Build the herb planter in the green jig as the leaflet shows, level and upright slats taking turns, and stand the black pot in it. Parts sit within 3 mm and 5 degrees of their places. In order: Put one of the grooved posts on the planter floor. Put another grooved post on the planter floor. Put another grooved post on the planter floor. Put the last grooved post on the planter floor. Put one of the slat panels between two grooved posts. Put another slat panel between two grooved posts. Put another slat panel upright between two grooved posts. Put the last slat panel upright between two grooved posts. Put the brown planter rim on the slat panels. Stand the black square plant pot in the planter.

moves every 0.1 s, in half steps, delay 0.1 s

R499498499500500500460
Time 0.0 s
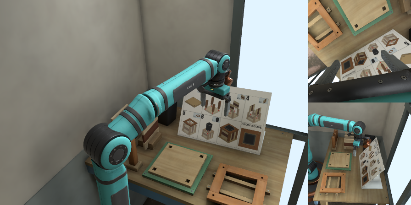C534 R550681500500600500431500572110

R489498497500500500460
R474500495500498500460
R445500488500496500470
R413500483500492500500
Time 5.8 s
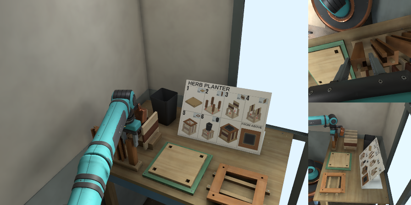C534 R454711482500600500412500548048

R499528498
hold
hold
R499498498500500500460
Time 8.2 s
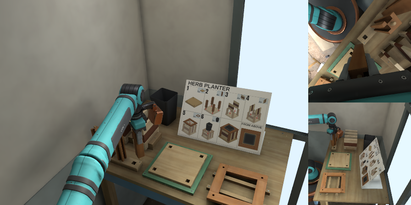C534 R465698477500600501464499593032

R525498486500546500500
R525498487498546499500
R523498487498546500500
R524498487498546500500
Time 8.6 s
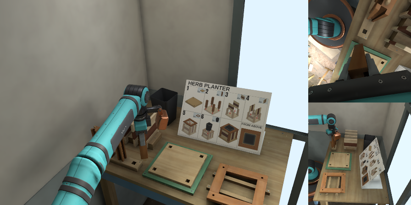C534 R470698474500600500493500600032

R523500488500546500500
R524502488500546498500
R523506488500546498500
R524510486500546498500
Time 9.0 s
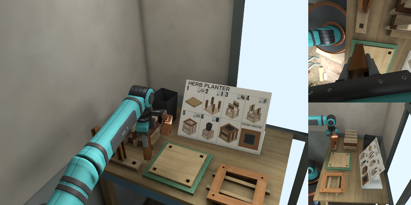C534 R474699472500600500522500598032

R522518487500546500500
R519524488500544500500
R514532492500530500500
R511534495500516500500
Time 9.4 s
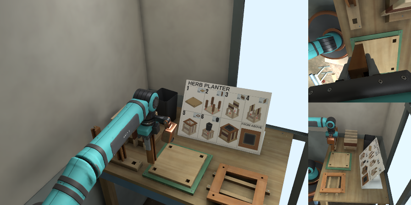C534 R478703470500600500547500588032

R505526497
hold
hold
hold
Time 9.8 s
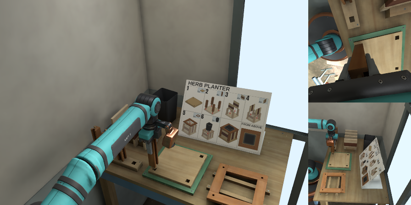C534 R479707470500600500549500587032

hold
R501500497
R501502497
R501506497
R500510500
R500512500
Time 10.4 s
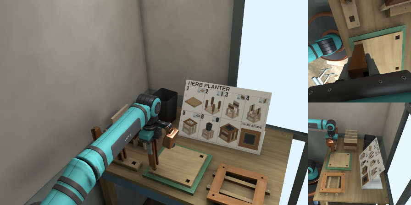C534 R479708470500600500549500587032

R498512501
R500512500
R500512500
R499512498
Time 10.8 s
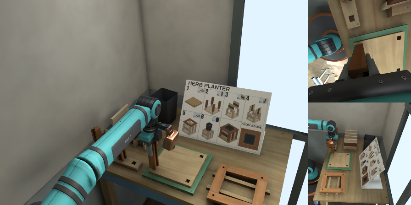C534 R479710470500600500549500587032

R499512498
R499512498
R500512500
R500512500499500498500
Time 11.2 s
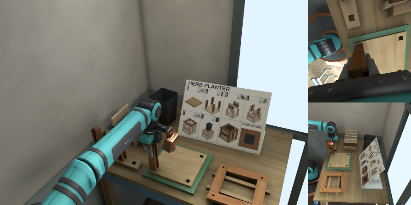C534 R479713469500600501549500587032

R500508500
hold
hold
R500498500
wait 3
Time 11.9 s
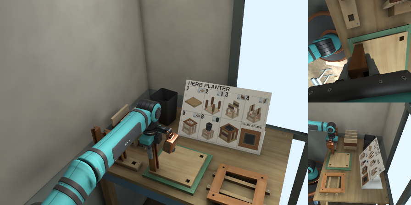C534 R479714470500600500549500587032

R500498500500500500516
hold
hold
hold
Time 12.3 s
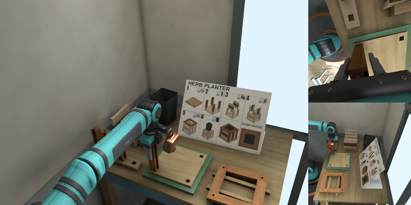C534 R479713470500600500549500587048

R499496498
R499482498
R499460498
R498428501
R493406504
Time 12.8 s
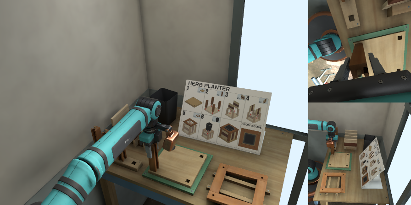C534 R479707470500600500549500587048

R475402512
R450416526
R426446539
R407474550
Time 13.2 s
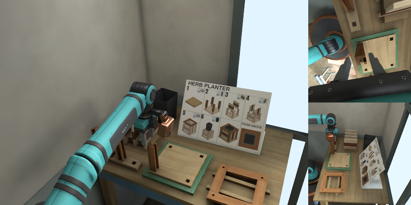C534 R472692474501600500549500587048

R395494554
R390500557
R390502557501502502500
R390504557
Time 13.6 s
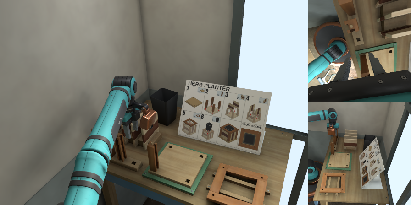C534 R453691484501600500549500587048

R409514547
R437526531
R469524515
R488514502
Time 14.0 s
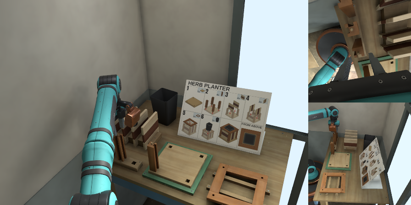C534 R441695490501600500550500587048

hold
R497500499
hold
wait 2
R498520497
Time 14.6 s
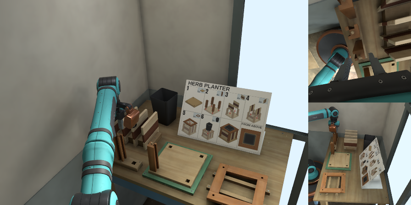C534 R440695490500600500550500587048

R498546497
R498576497
R497590499
R499580498
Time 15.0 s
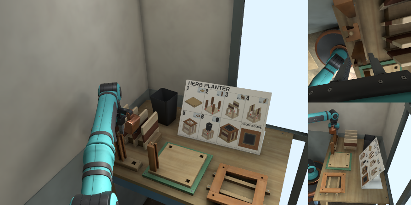C534 R440707490500600500550500587048

R499556498
R499528498
hold
hold
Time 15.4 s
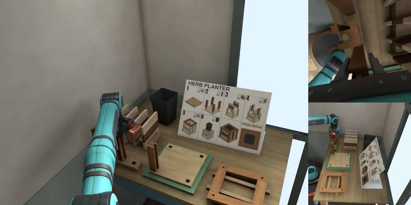C534 R440715490500600500550500587048

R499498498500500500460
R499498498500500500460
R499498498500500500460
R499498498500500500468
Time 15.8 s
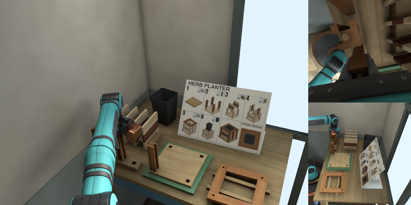C534 R440715490500600500550500587032

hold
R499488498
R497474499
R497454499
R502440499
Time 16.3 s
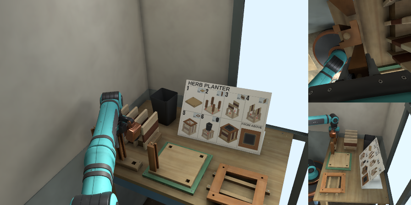C534 R440711490500600500550500587032

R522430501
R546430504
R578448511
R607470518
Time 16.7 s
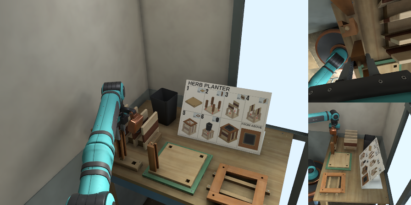C534 R447699491498600499550502587032

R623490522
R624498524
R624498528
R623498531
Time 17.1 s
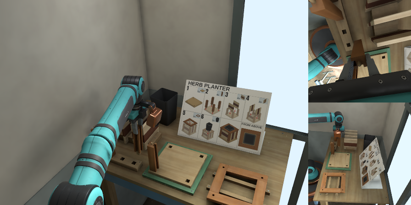C534 R469698495499600500550500587031

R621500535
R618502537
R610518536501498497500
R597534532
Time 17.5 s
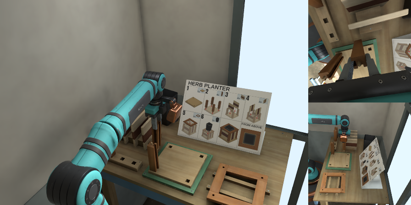C534 R490699502499600500549500587031

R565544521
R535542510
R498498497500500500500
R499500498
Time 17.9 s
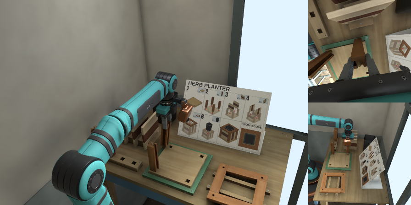C534 R496702504498600501549500587031

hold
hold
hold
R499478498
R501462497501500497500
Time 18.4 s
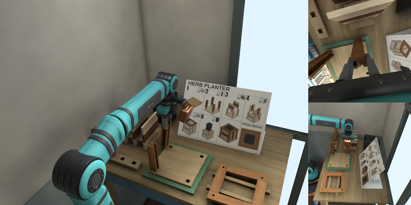C534 R497702504497600501549501587031

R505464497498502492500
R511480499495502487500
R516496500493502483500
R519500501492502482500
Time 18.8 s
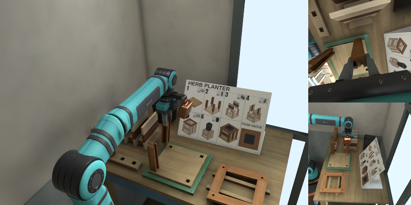C534 R498697504502600499550500587031

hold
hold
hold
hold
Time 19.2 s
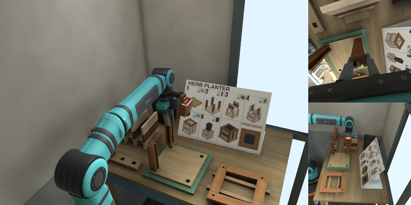C534 R500698505509600496550499586031

R501498497
R501502495
R501506495
R501508497
R499510498
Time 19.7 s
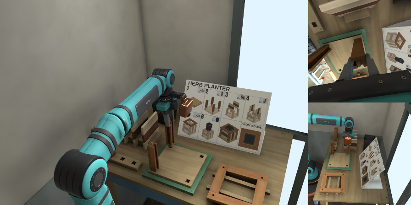C534 R500699504509600496550499587031

R499512498
R499512498
R499512498
R499510498499500498500
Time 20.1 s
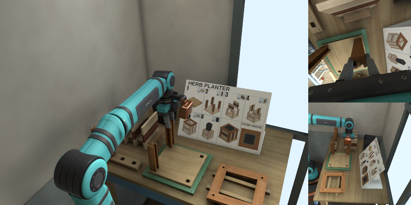C534 R500701504508600496550499586031

R499510498
R499510498
R499512498
R499510498
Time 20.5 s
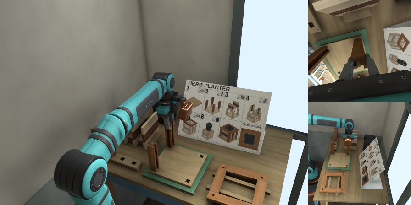C534 R500704504509600496550499586031

R501506497
hold
hold
hold
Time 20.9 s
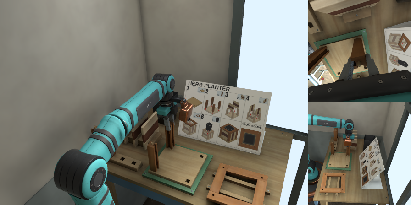C534 R500704504509600496550499586031

R499498498
hold
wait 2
R499498498500500500517
hold
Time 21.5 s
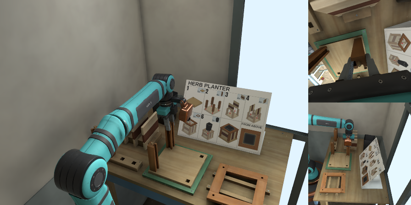C534 R500704504509600496550499586040

hold
hold
R499494498
R499480498
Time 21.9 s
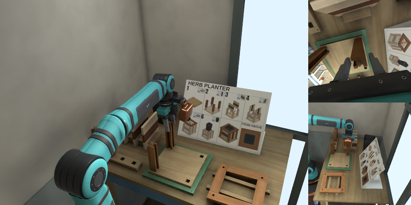C534 R500704504509600496550499586048

R499460498
R499430498
R494410497
R464420493
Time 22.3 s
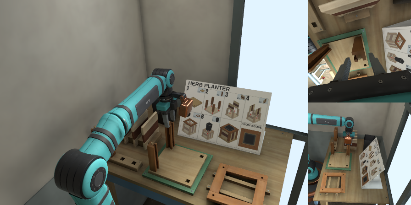C534 R500694504509600496550499586048

R428450491
R396480488501500502500
R383496489502500503500
R380504489503500505500
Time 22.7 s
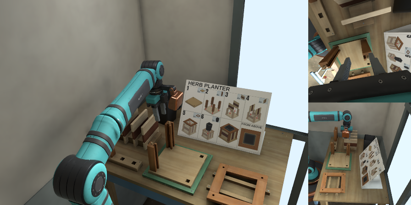C534 R485688503509600496550499586048

R378506490504500507500
R378506490504498507500
R377506488
R380506488501500506500
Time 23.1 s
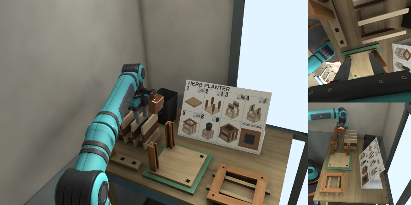C534 R463689501506600498550499587048

R378508489502500508500
R378508489502500508500
R378506489504498507500
R383508489
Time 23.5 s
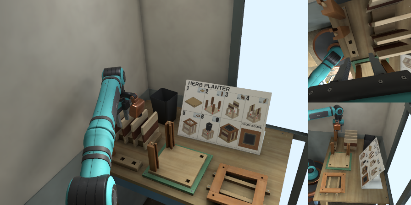C534 R442690500503600500550499587048

R393514490501500506500
R420522492501500506500
R451526495
R477520497
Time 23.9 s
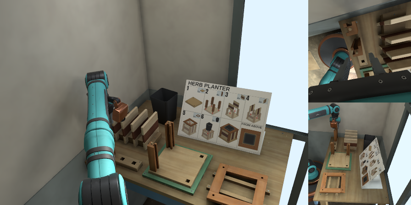C534 R427694498501600501549499587048

hold
hold
hold
R499522498
R499548498
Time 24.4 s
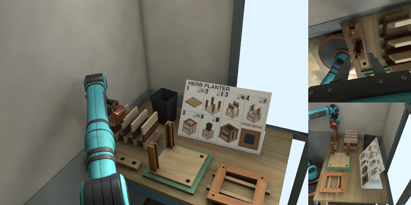C534 R426695498500600501549499587048

R499580498
R499592498
R499582498
R499556498
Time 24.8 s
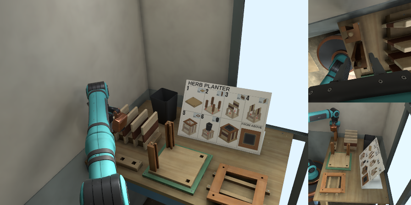C534 R426709498500600500549500587048

R499528498
hold
hold
R499496498500500500460
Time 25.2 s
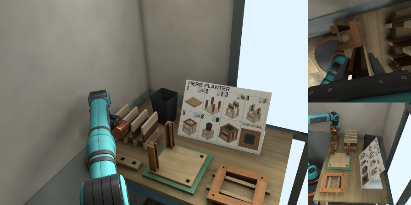C534 R426715498500600501549500587048

R499498498500500500460
R499498498500500500460
R499498498500500500468
R499496498
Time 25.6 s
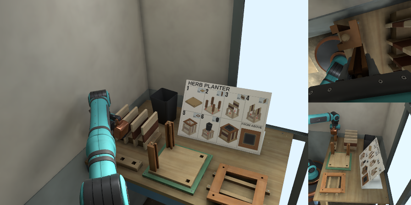C534 R426715498500600500549500587032

R499486498
R499474498
R499456498
R501440497
R516424496
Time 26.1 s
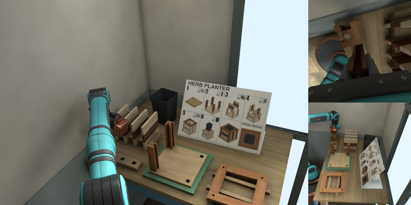C534 R426710498500600500549500587032

R536418494
R570434490
R600460485
R619482483
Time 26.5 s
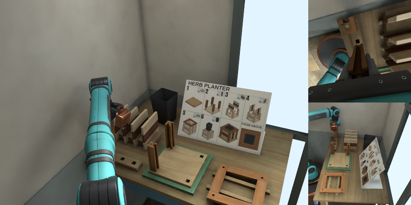C534 R434697497499600500549500587032

R624494483501500497500
R625498485
R626500484
R628500483
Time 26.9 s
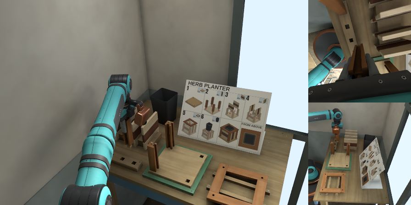C534 R456696495499600501549500587032

R628500483
R627500481
R628498483
R626498484
